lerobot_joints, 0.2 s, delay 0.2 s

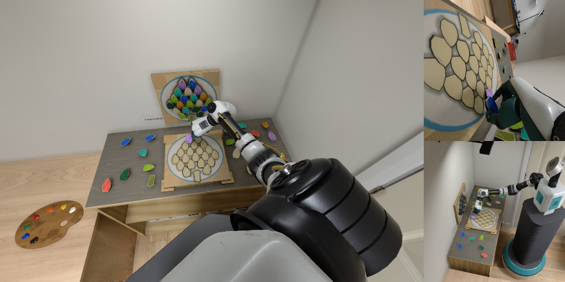R joints 20 30 75 66 -70 -106, 532 -364 71, 51 -9 -86, 13 99 -2, 15, tips 15 26 124, 15 68 125, 6 44 67, -10 42 60, -21 40 54. Torso joints 451. Base. Head -40 52. Camera 49 -53 746, 47 -39 -79, -64 -77 0
{"j1.pos": 19.6, "j2.pos": 29.8, "j3.pos": 74.6, "j4.pos": 66.4, "j5.pos": -70.5, "j6.pos": -105.6, "grip.pos": 16, "thumb_x.pos": 15.3, "thumb_y.pos": 26.0, "thumb_z.pos": 124.3, "index_x.pos": 15.3, "index_y.pos": 68.4, "index_z.pos": 124.8, "middle_x.pos": 6.4, "middle_y.pos": 43.8, "middle_z.pos": 67.4, "ring_x.pos": -9.5, "ring_y.pos": 41.5, "ring_z.pos": 59.8, "little_x.pos": -21.2, "little_y.pos": 40.4, "little_z.pos": 54.5, "t1.pos": 450.9, "forward.pos": 0.0, "left.pos": 0.0, "turn_left.pos": 0.0, "pan.pos": -40.1, "tilt.pos": 51.9}

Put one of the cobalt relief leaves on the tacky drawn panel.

{"j1.pos": 18.6, "j2.pos": 29.8, "j3.pos": 74.5, "j4.pos": 67.4, "j5.pos": -68.4, "j6.pos": -108.2, "grip.pos": 1, "thumb_x.pos": 15.5, "thumb_y.pos": 29.3, "thumb_z.pos": 123.8, "index_x.pos": 16.0, "index_y.pos": 65.3, "index_z.pos": 124.5, "middle_x.pos": 6.4, "middle_y.pos": 43.9, "middle_z.pos": 67.4, "ring_x.pos": -9.6, "ring_y.pos": 41.7, "ring_z.pos": 59.6, "little_x.pos": -20.9, "little_y.pos": 40.4, "little_z.pos": 54.5, "t1.pos": 450.9, "forward.pos": -0.1, "left.pos": 0.1, "turn_left.pos": 0.0, "pan.pos": -40.0, "tilt.pos": 51.9}
